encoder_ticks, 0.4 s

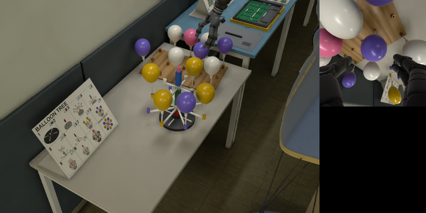R joints 98 82 -114 93 -52 13 -30, 709 -670 997, 31 30 -90, -69 72 0, 112, tips 0 -68 176, 15 66 178, -15 66 178. Torso joints 842. Base. Camera 218 1142 2138, 29 -69 -67, -92 -39 -1
3166,2984,747,3110,1458,2198,1702,112,0,-68,176,15,66,178,-15,66,178,842,0,0,2048

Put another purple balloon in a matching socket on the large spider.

3131,2973,741,3099,1498,2196,1702,96,0,-59,176,15,59,178,-15,61,178,842,0,0,2048
